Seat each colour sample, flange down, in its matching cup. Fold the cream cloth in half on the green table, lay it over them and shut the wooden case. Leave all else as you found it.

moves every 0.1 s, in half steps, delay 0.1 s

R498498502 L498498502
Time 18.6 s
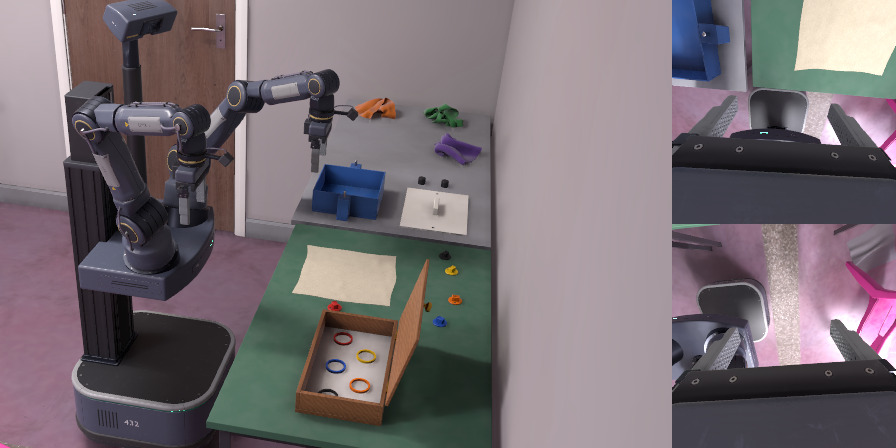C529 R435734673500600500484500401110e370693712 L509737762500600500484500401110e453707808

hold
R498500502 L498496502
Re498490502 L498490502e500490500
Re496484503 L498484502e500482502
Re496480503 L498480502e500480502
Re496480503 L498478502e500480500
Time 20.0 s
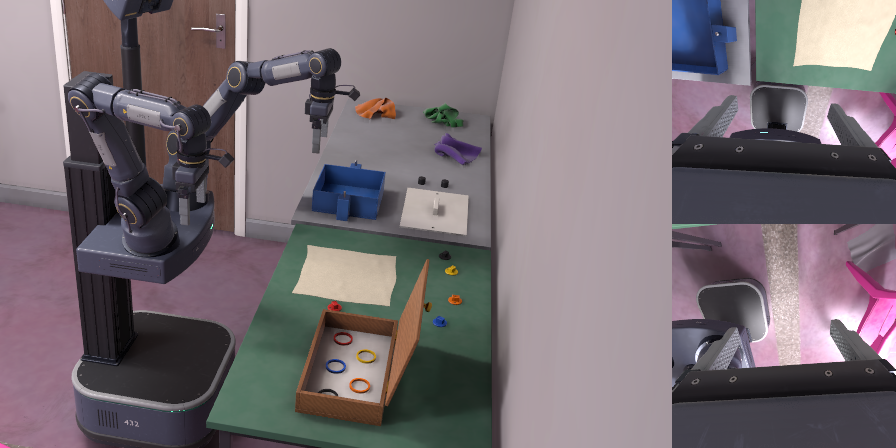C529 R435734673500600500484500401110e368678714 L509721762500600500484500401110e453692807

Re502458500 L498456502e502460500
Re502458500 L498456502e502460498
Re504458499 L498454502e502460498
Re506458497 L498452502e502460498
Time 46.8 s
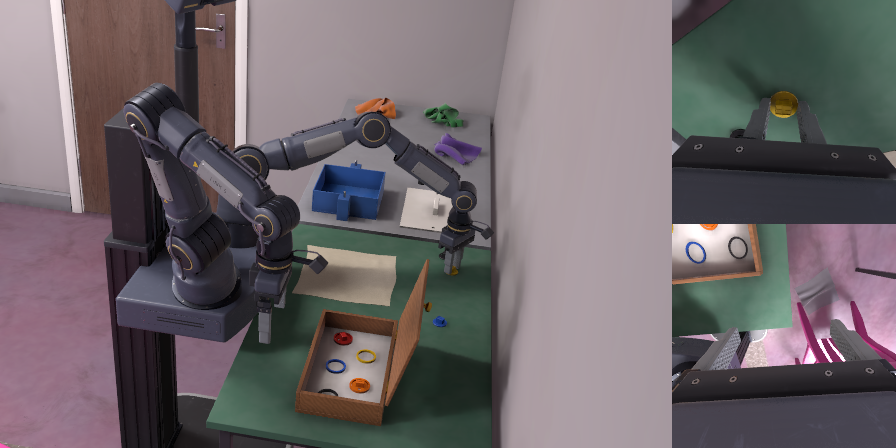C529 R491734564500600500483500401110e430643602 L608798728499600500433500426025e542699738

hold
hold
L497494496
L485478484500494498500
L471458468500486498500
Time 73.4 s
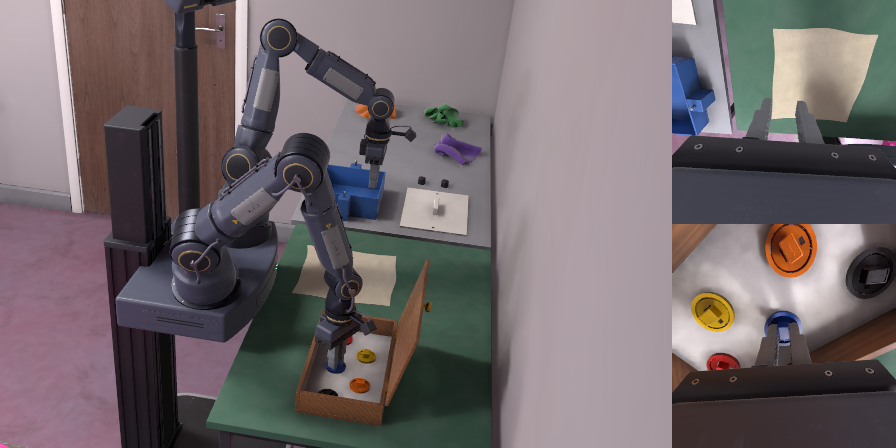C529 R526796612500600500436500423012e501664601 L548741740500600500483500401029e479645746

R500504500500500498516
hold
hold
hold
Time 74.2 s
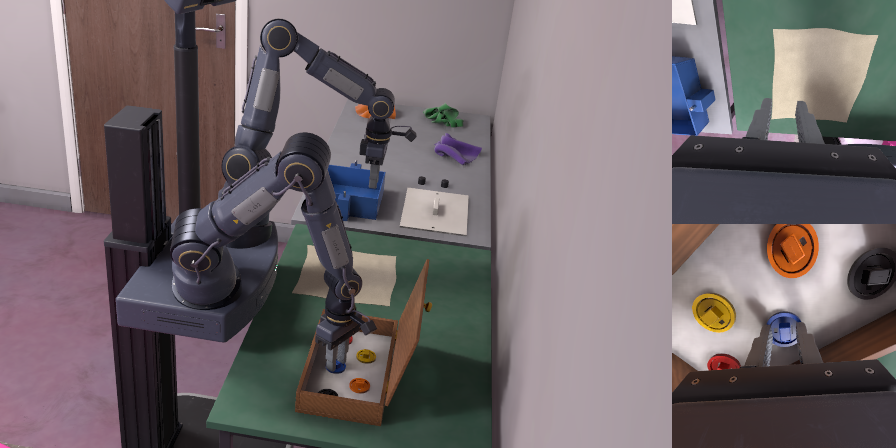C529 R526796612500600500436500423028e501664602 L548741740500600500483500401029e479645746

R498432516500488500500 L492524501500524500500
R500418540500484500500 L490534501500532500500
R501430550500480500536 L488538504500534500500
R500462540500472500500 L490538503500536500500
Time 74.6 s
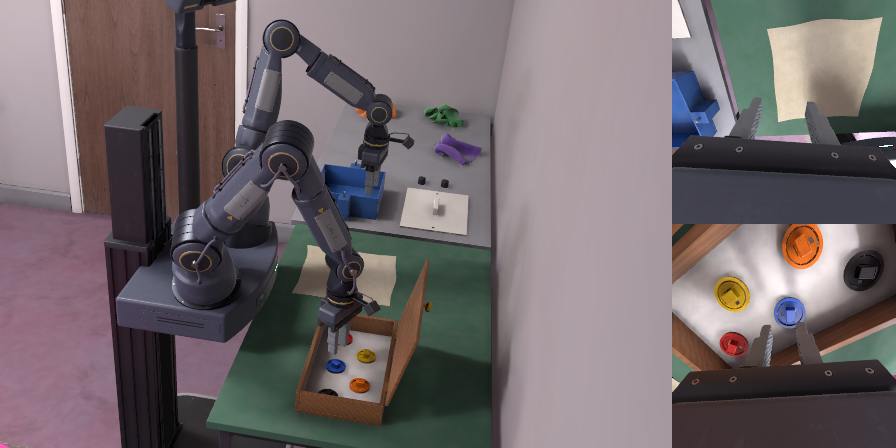C529 R526783616500600500443500418028e491656601 L547746740500600500467500406060e481645746

R500484530500466500500 L490538503500538500500
R500492526500464502500 L490538501500536500500
R501492532500462500500e507506495 L490538501500536500500
R500494538500462500500e510506499 L490540501500536500500
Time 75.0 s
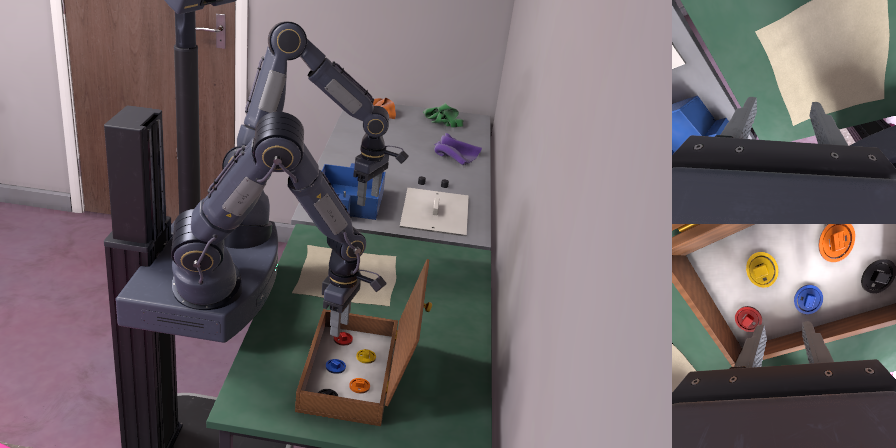C529 R527778624500600500464500407051e489654602 L545754741499600500443500418065e485646746

R501498544502464500500e514506510 L490538503500534498500
R501498550502464500500e519506517 L490536503500536498500
R500498555500464500500e521508521 L488538504500536500500
R502500556500464500500 L490538501500536500500
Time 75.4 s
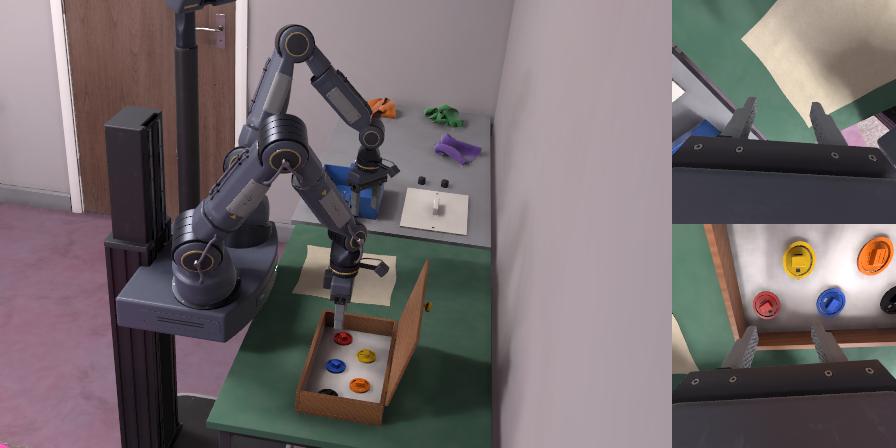C529 R527777633500600500491500400064e491655604 L543763742500600500423500437065e490647746

R502500556500462500500 L490538501500536500500
R502498556500462500500 L490538503500536500500
R500498557502464500500 L488538502500536500500
R500500557502464500500 L488538502500536500500
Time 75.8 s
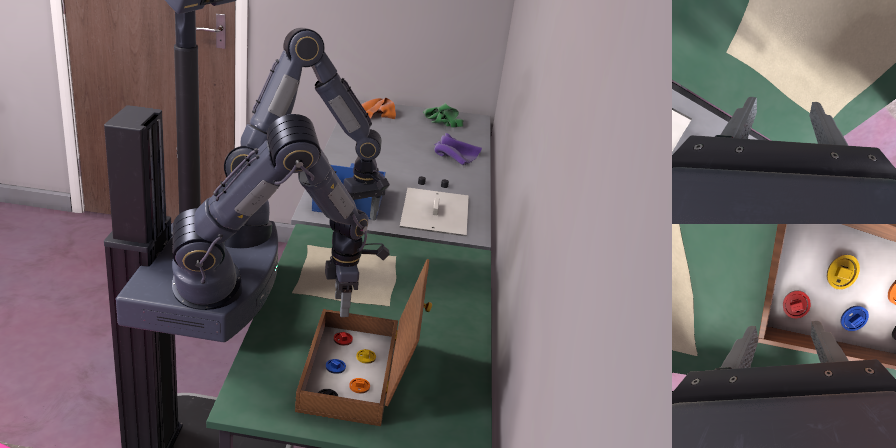C529 R528777646500600500519500402064e496657609 L542772742499600500408500460065e496650746

R502500554500464500500 L490538501500536498500
R500500555500464500500 L490538501500536498500
R502498554500464498500 L490536503500536500500
R502498554502462498500 L490536501500536500500
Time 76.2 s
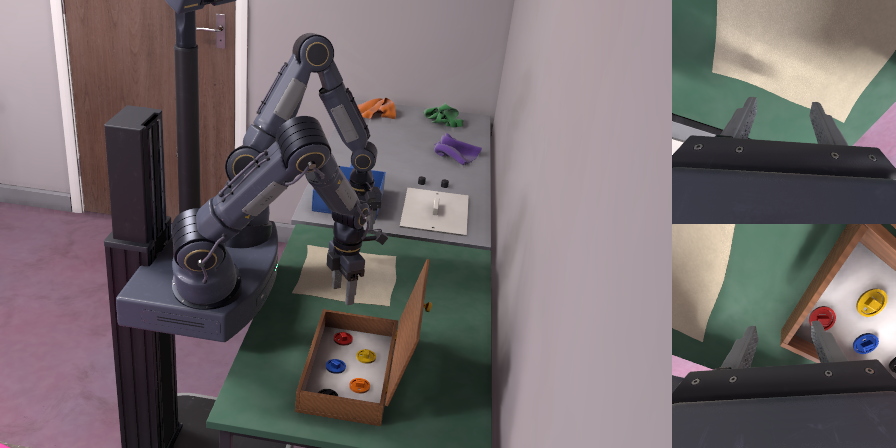C529 R529777657500600500542500409064e501660614 L540780743500600500401500483065e502653748

R500500555502464500500 L492532501500530500500
R502500554500464500500 L492528501500526500500
R502498554500464500500 L494516501500518500500
R500498555500462500500 L496506501
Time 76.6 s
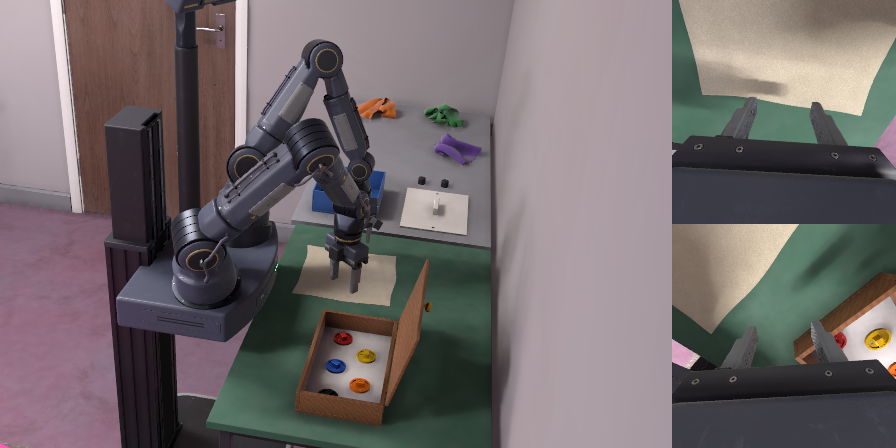C529 R530777670500600500568500427064e505663620 L538788744499600500401499510065e507657750

R501500548500464500500
R500502540502464500500
R501504532502464500500
R500508530500464500500
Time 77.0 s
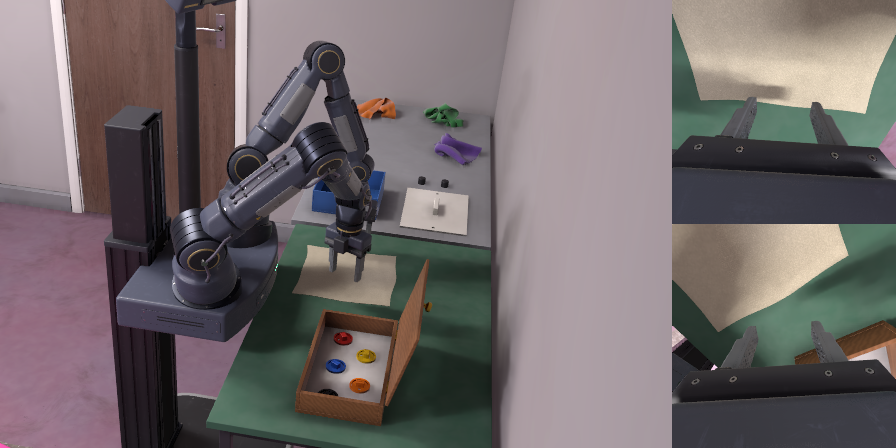C529 R530777680500600500584500445064e509668625 L538789744499600500401499513065e508658750

R501522532500462500500
R499542533502464498500e530542524
R500550524502468498500e530544524
R500542512500474500500
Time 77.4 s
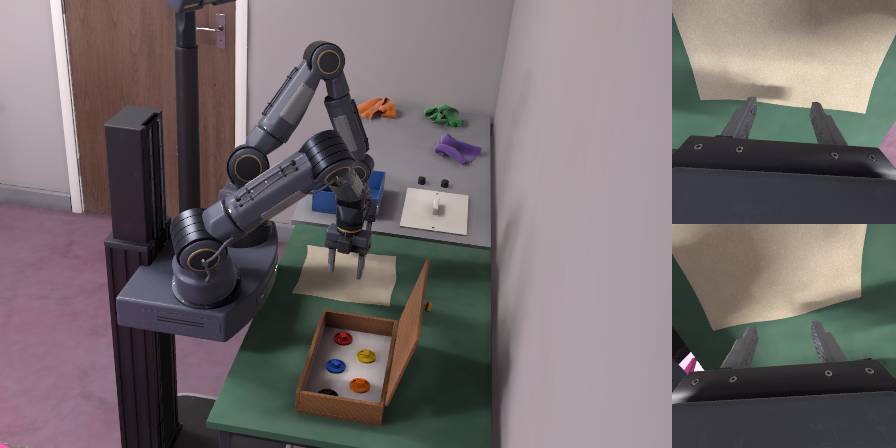C529 R531783688500600500597500474064e514674630 L538789744499600500401499513065e508658750

R498526502500484500500
R498512500
R498502498
hold
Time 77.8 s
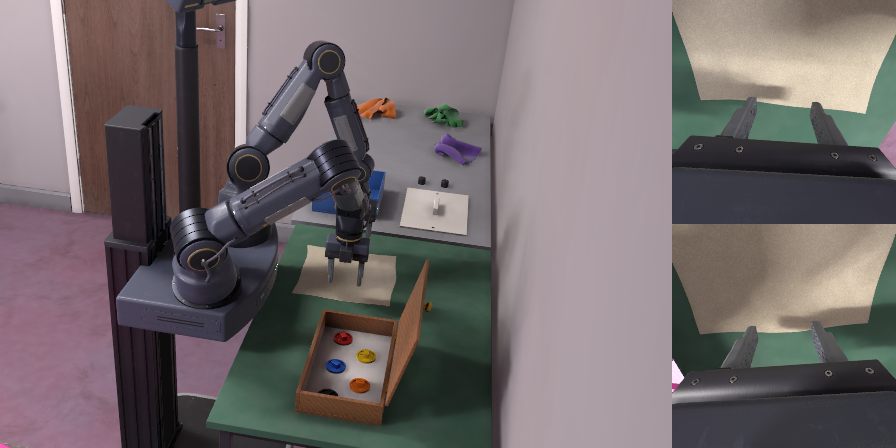C529 R531789690500600500599500487064e517679633 L538789744499600500401499513065e508658750

hold
R495520497500498500500 L496520499500500498500
R493542495 L494542499
R493546495 L492546499
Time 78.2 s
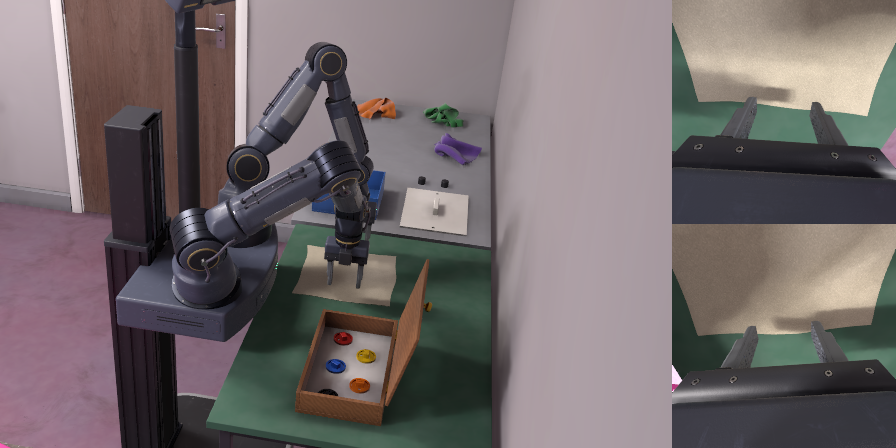C529 R530793690500600500599500488064e517680633 L537792744500600500401500513065e510659750

R495536495 L494534501
R495526497 L496526499500498498500
R498518498502500500487 L498518498502498498487
R498510500 L496508501502500500500
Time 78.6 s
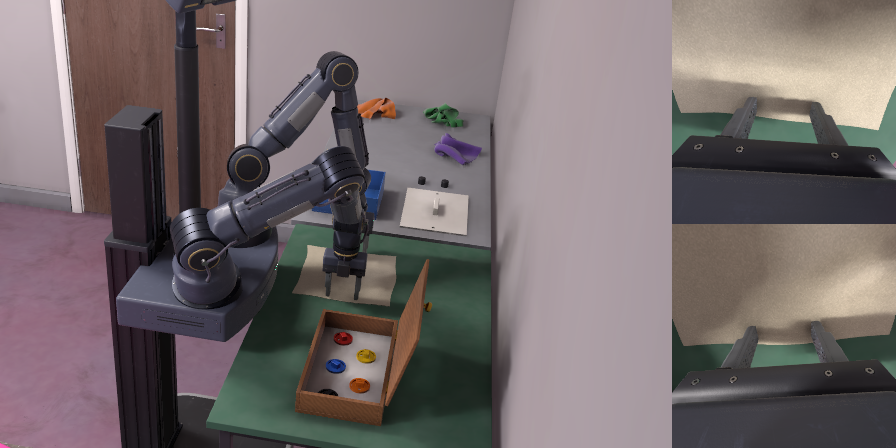C529 R530800689500600500599500488064e519684636 L537800744501600500401501512064e517665749

R496510501500500500490 L496504501500500500490
hold
R494510501 L496504501500500500490
R494510499500500500490 L496504499500500500490
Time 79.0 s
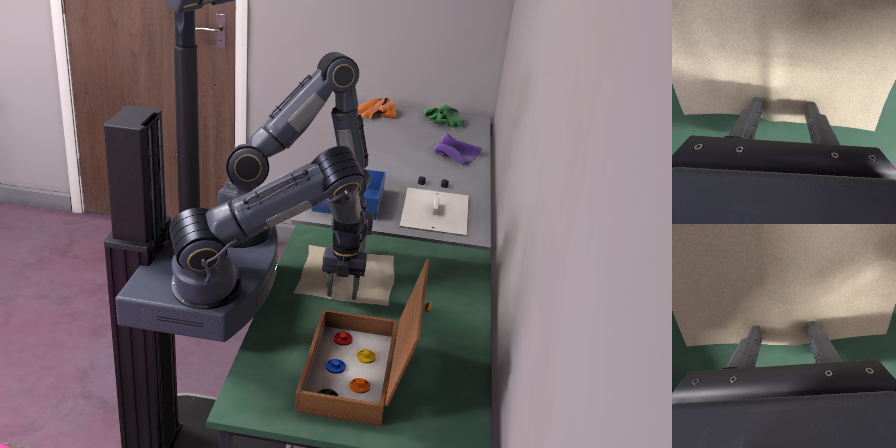C529 R530800689500600500599500488054e519684636 L536800744500600500401500512052e518665748

R494510499500500500490 L496504499500500500490
R492510499502500500490 L494504501
R492510499502500502490 L494504501500500500490
R494510499500500500490 L494504501500500500490
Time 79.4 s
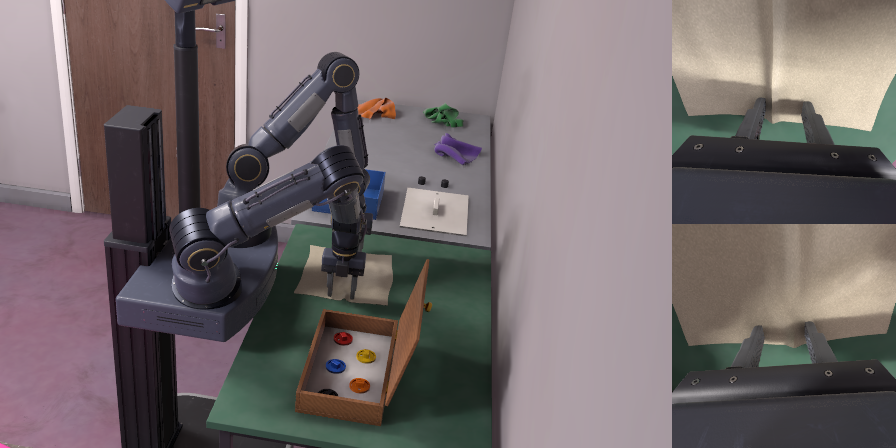C529 R529800689500600500599500488049e519684636 L536800744500600501401500512044e518665748

R494510499500500500490 L496504499498500500490
R492510499500500500490 L496504501498500500490
R496510499500500500490 L498504500500500500490
R495510497500500502490 L498504500500500500490
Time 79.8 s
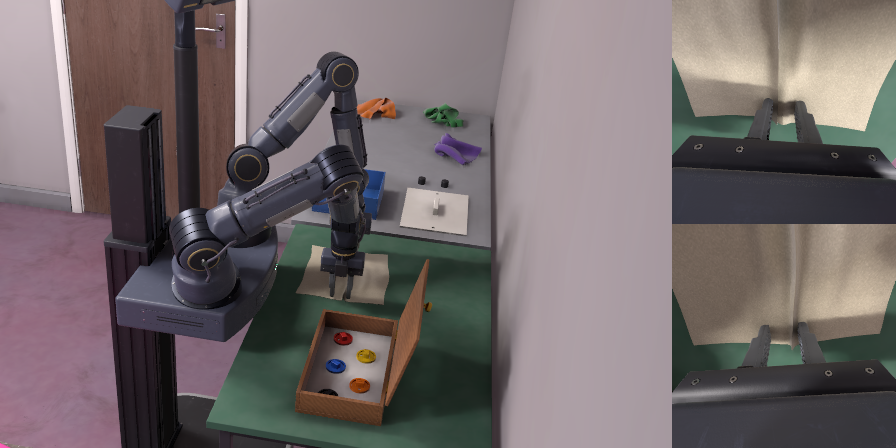C529 R529800689500600500599500488030e519684637 L535800744500600500401500512020e518665749

R497510496500500502490 L498504498500500500491
R497510496500500500490 L498504498500500500491
R493510497500500500490 L498504498500500500494
R493510497500500500492
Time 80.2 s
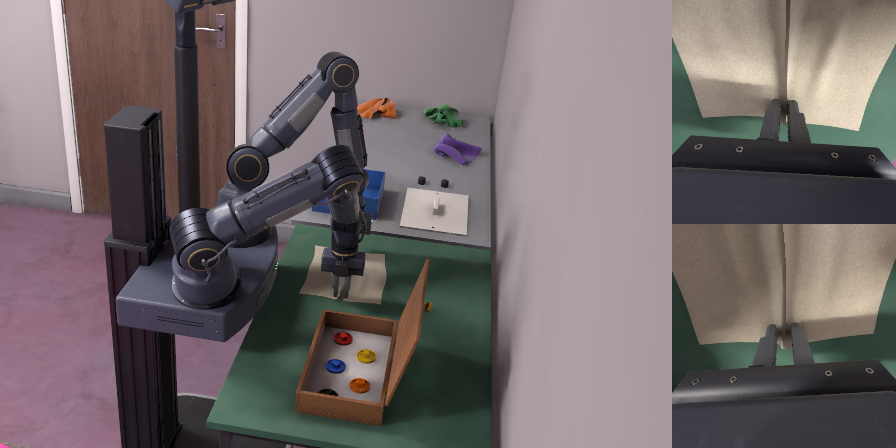C529 R529800690500600501599500488014e519684637 L536800744500600500401500512004e518665748

R495510497500500502493
R497510496500500502495
hold
R495504497 L496500499
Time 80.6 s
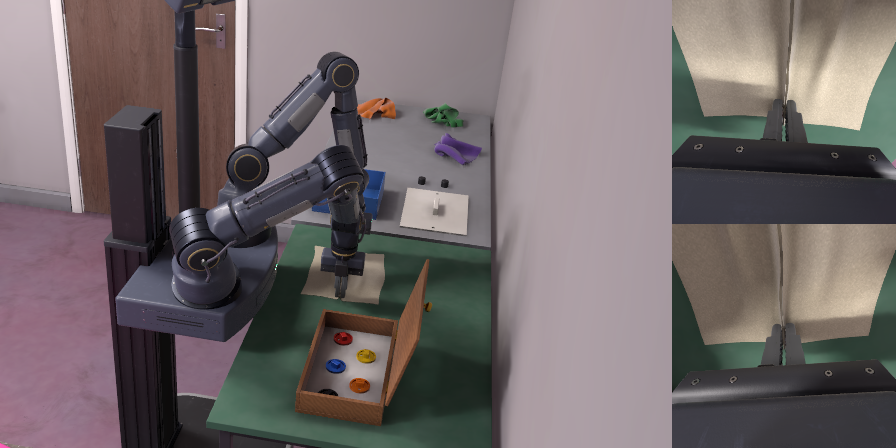C529 R529800690500600501599500488004e519684637 L536800744500600500401500512004e518665748

R493482497 L494476499
R491452497 L490448499
R488422500500500500490 L488420500
R486410500 L486410500
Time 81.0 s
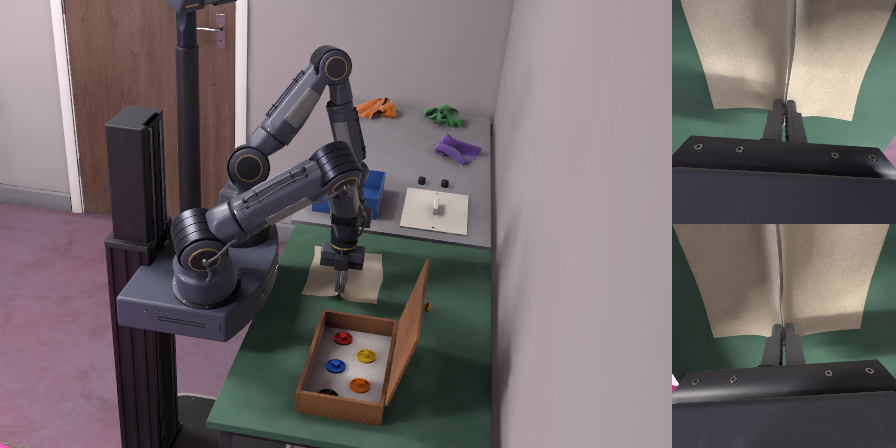C529 R528793689500600501599500488003e517681635 L535793744500600500401500512004e512661749

R486406500500500500500 L488406500
R492412499e473462468 L492414499
R514448496 L514448496
R539486492 L540484494
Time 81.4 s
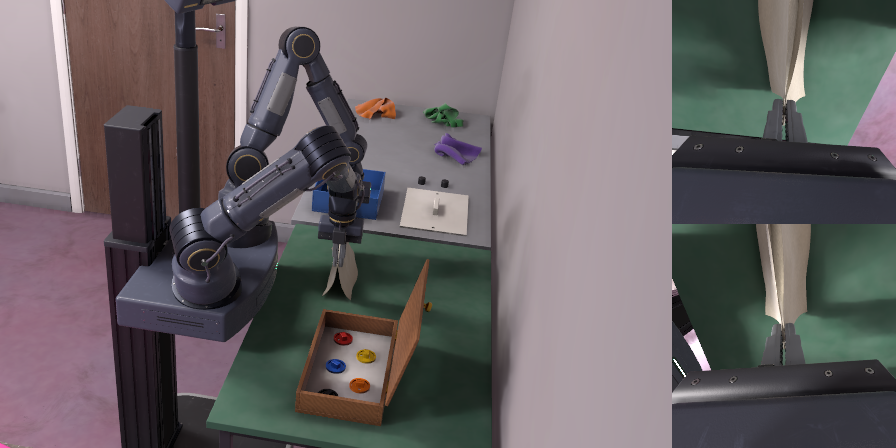C529 R526774690500600501599500488003e511670628 L533774744501600500401501512004e492650751

R559516491 L560514493
R567528490 L567528490e569528488
R567536490 L567536490e573534487
R567542490 L567540490e573540489
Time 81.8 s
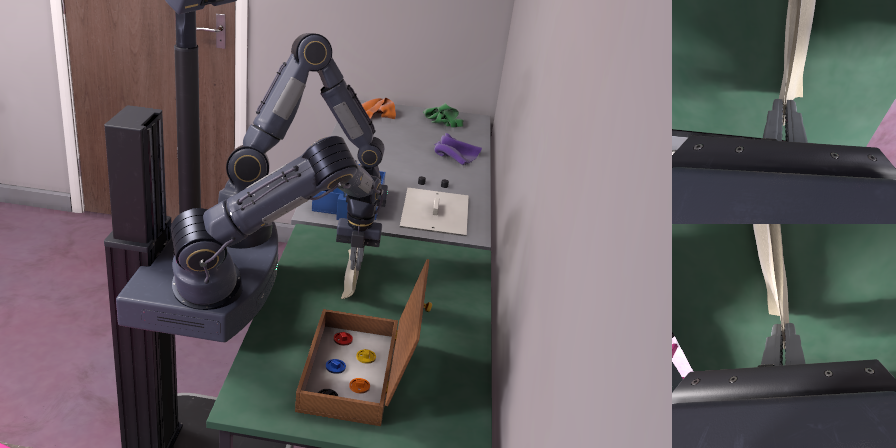C529 R539778688499600501599501488003e514675627 L546777743500600500401500512004e500653750

R565548490 L564546493500500498500
R565554490 L563552491
R561554491 L561554491
R559554489 L559554491
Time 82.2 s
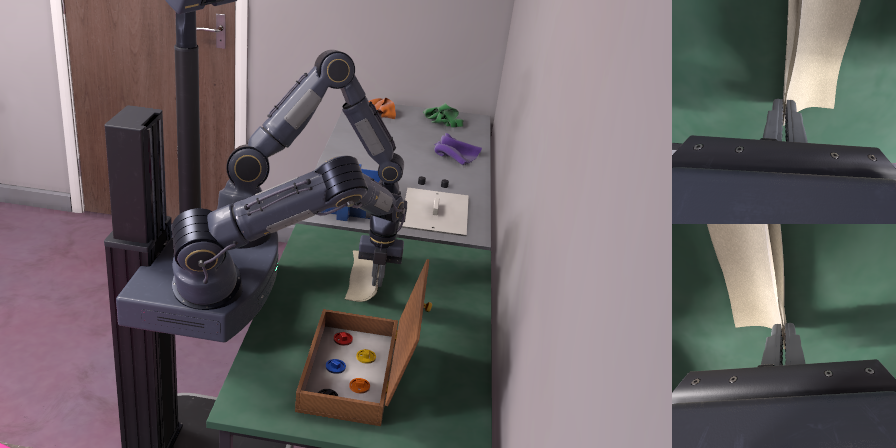C529 R552787686499600501599501488003e521686628 L559787741500600500401500512004e515663748

R551548490 L551546492
R540536494500500498540 L542536494500500498540
R526518496500500498540 L526518496500500498540
R516504496500500498540 L514504498502500500540
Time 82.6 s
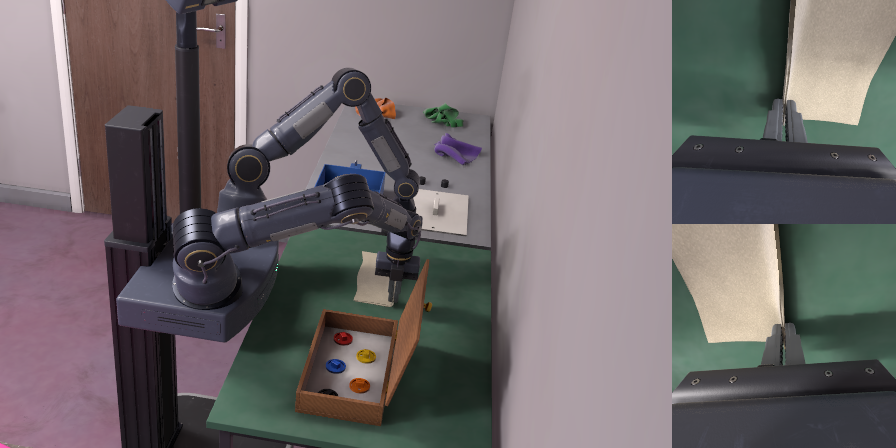C529 R564798685499600500599501488003e525697631 L571798740500600500401500512004e526674746

R512500496502500498540 L512498496502500500540
R516500496500500500540 L516498496500500498540
R516498498500500500530 L518498495500500498527
R514496498 L514496498
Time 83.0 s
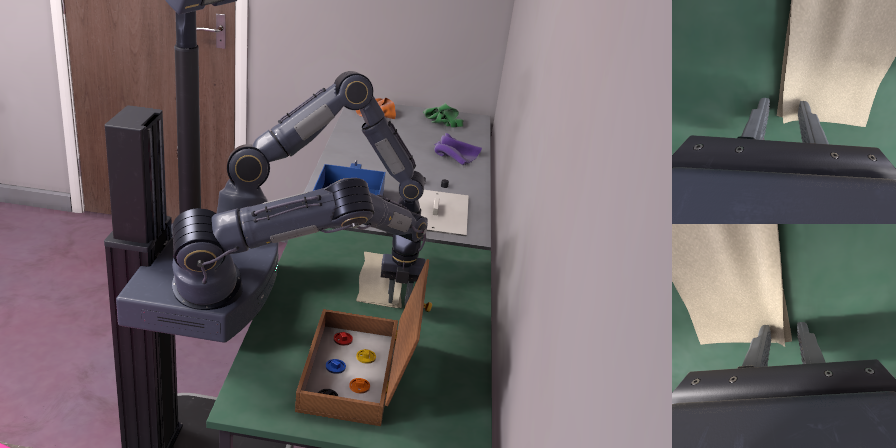C529 R568799684499600500599501488039e526699631 L575798739501600500401501512042e528676746

R508486497 L508486497
R502476498 L502476498
R496464501 L496464499
R492462501 L492462499
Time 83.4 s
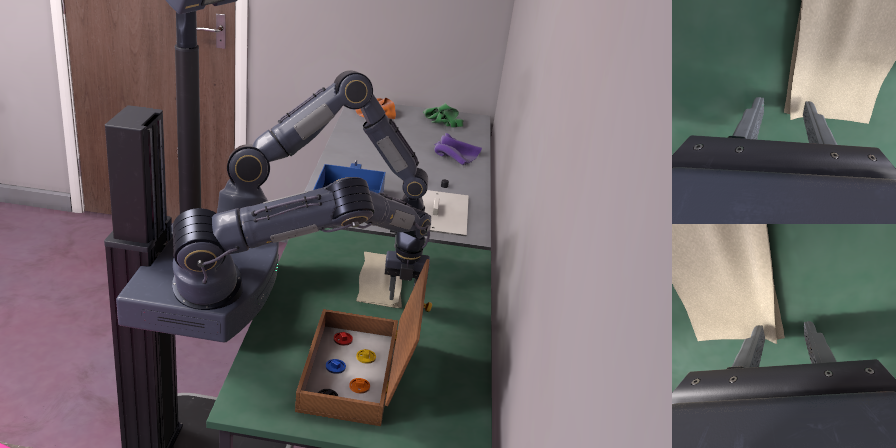C529 R570795684500600501599500488048e526699631 L577795739501600500401501512048e528675745

R492474499 L494474499
hold
hold
hold
